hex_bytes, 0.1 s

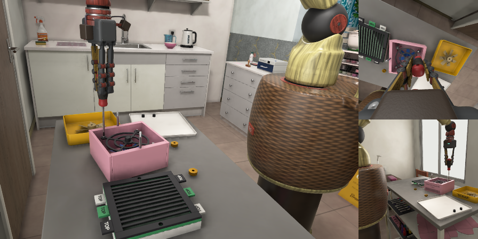R -210 198 713, 0 100 -1, -73 1 69, 29. Camera 434, 3 37 93, 100 -7 0

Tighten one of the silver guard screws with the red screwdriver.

7F780180280D7F552BD83
